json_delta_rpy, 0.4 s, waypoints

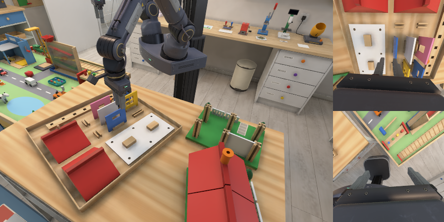R 374 -243 1049, 0 0 -100, 0 -100 0, 110. L 489 444 901, 0 0 -100, 24 -97 0, 24. Base. Camera 620 1011 1345, -40 -65 -65, -87 49 4

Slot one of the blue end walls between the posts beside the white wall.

{"right": {"position": {"x": -0.6, "y": 0.8, "z": 0.5}}, "left": {"position": {"x": 22.2, "y": -21.7, "z": -22.0}, "rotation": {"roll": -0.1, "pitch": -0.3, "yaw": 4.5}}, "base": {"forward": 0.2, "left": -0.1, "turn_left": 0.0}}
